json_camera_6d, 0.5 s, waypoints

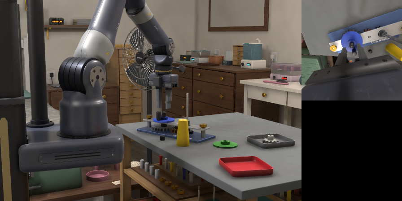R 50 18 1685, 1 99 16, 74 10 -67, 33. Base. Camera 389, -1 -99 -16
{"arm": {"position": [0.050, 0.018, 1.685], "rotation": [0.677, -0.126, 0.725, 0.736, 0.103, -0.669], "gripper": 0.033}, "base": [0.000, 0.000, 0.000]}

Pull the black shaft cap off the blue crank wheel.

{"arm": {"position": [0.051, 0.049, 1.690], "rotation": [0.665, -0.120, 0.738, 0.747, 0.095, -0.658], "gripper": 0.033}, "base": [0.000, 0.000, 0.000]}
